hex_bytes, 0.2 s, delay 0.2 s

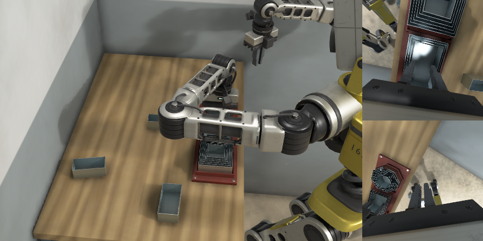R 271 911 1293, 0 100 0, 81 0 59, 9. L 127 1010 1081, -2 98 -17, -100 0 10, 39. Base. Camera 1065, 0 68 73, 100 -1 0

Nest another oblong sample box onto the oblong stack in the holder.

800800800800800800EA48038017EA800800800BD1800800800
